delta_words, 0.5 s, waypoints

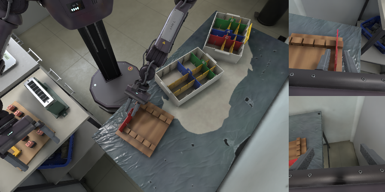R -370 536 47, 55 63 -55, -71 1 -70, 110. L -108 723 250, -44 63 -64, -83 -1 55, 30. Base. Camera 825, -5 91 41, 100 5 0

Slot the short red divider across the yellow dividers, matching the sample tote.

R right 0 tipaway 0 L right 0 close 29 B500500500
